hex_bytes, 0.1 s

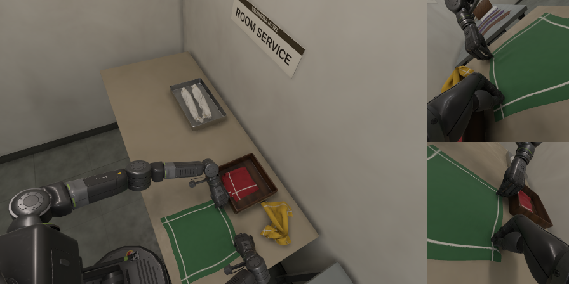R 193 1060 160, 0 100 2, -17 -2 99, 0, tips 15 48 124, 23 51 126, 5 47 125, -13 47 121, -27 49 110. L 100 1060 348, 3 100 -5, -54 5 84, 0, tips 15 -48 124, 22 -52 126, 5 -47 125, -12 -47 121, -28 -49 109. Base. Camera 1875, 7 82 56, 100 -8 0

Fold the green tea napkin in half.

7FD7FE806800800800FFF800800800800800800800800800800800800800800800800800800800800800FFF800800800800800800800800800800800800800800800800800800
